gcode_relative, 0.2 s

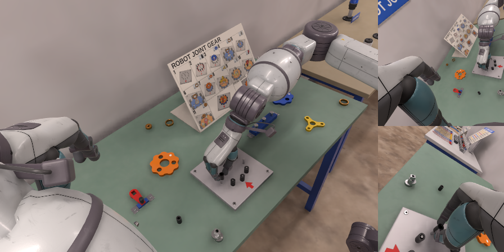R 647 177 68, 1 0 -100, 41 91 0, 2, tips 21 41 153, 24 72 155, 9 55 79. L 669 560 479, 0 0 -100, -61 79 0, 119, tips 21 14 152, 30 -130 154, 6 -130 154. Base. Camera 380 644 820, 45 -56 -70, -83 -55 -9

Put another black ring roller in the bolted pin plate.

T1 G91 G1 X0.0 Y0.6 Z-7.4 A0.0 B0.0 C0.0 S0.0
T1 M100 (thumb) 1.1 -0.8 0.1
T1 M100 (middle) 0.0 1.0 -0.9
